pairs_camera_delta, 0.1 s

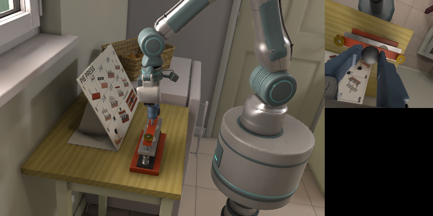R -32 22 1070, 0 88 47, -10 47 -88, 41. Base. Camera 710, 11 -87 -47

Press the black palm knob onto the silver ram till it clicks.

position x=+0 y=+1 z=+1 rotation rx=-0.1 ry=+0.0 rz=+0.0 grip=+11 | base forward=+0 left=+0 turn_left=+0.0
